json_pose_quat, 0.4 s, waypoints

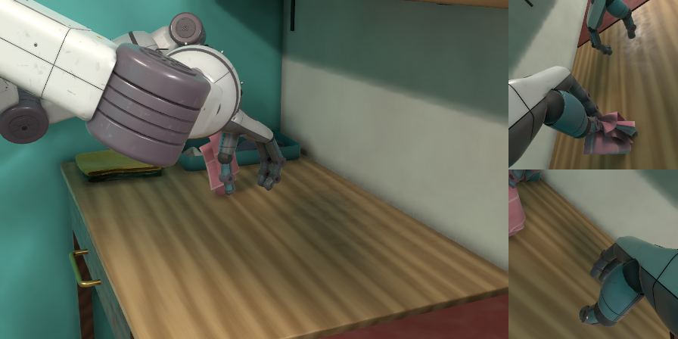R 660 23 121, -1 -1 -100, 96 26 -1, 62, tips 21 17 153, 30 99 154, 6 99 154. L 685 284 169, 13 7 -99, -49 87 0, 0, tips 23 -49 154, 31 -65 155, 9 -61 155. Base. Camera 288 -1158 543, 30 91 -30, 95 -31 1
{"right": {"position": [0.660, 0.023, 0.121], "rotation": [0.000, -0.607, -0.795, 0.005], "gripper": 0.062, "thumb": [0.021, 0.017, 0.153], "index": [0.030, 0.099, 0.154], "middle": [0.006, 0.099, 0.154]}, "left": {"position": [0.685, 0.284, 0.169], "rotation": [0.073, -0.252, 0.965, 0.018], "gripper": 0.000, "thumb": [0.023, -0.049, 0.154], "index": [0.031, -0.065, 0.155], "middle": [0.009, -0.061, 0.155]}, "base": [0.000, 0.000, 0.000]}

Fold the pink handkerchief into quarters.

{"right": {"thumb": [0.021, 0.016, 0.153], "middle": [0.006, 0.100, 0.154]}, "left": {"position": [0.686, 0.285, 0.174], "rotation": [0.070, -0.303, 0.950, 0.016], "thumb": [0.026, -0.089, 0.134], "index": [0.028, -0.039, 0.142], "middle": [0.007, -0.048, 0.147]}}
